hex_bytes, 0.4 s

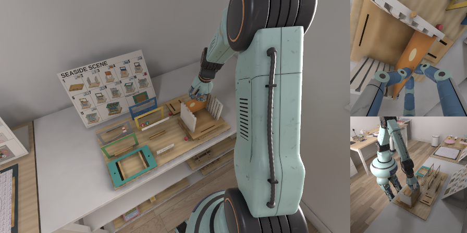R 112 604 581, -10 98 15, -48 -18 86, 9, tips 0 -3 145, 14 10 147, -14 10 147. Base. Head -30 52. Camera 756, 0 79 61, 100 0 0

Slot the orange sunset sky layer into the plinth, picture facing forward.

8017E087080B7FA7FBFFF80076D84D83087D83F7BB87F846800800800800800
